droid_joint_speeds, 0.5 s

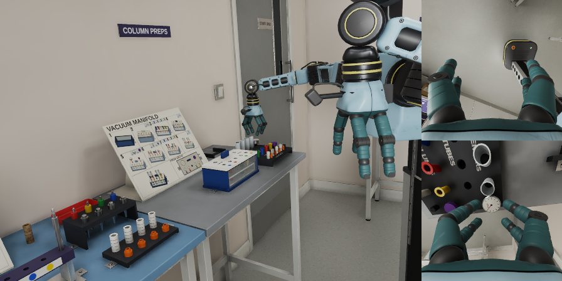R joints 100 88 -108 76 -88 83 -152, 399 -598 99, 0 0 -100, 76 -64 0, 35, tips 19 -26 131, 19 26 131, -19 26 131, -19 -26 131. L joints 111 104 -82 127 -76 116 -65, 291 417 266, 0 0 -100, 0 -100 0, 112, tips 19 66 131, 19 -66 131, -19 -66 131, -19 66 131. Torso joints 731. Base. Camera 510 972 451, 7 -97 -23, -99 -5 -9

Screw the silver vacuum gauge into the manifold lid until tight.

[-0.15, -0.05, -0.07, -0.05, 0.06, -0.22, -0.01, 0.68, 0.000, 0.000, 0.000, 0.000, 0.000, 0.000, 0.000, 0.000, 0.000, 0.000, 0.000, 0.000, 0.00, 0.00, 0.00, 0.00, 0.00, 0.00, 0.00, 0.00, 0.000, 0.000, 0.000, 0.000, 0.000, 0.000, 0.000, 0.000, 0.000, 0.000, 0.000, 0.000, 0.000, 0.000, 0.000, 0.000]
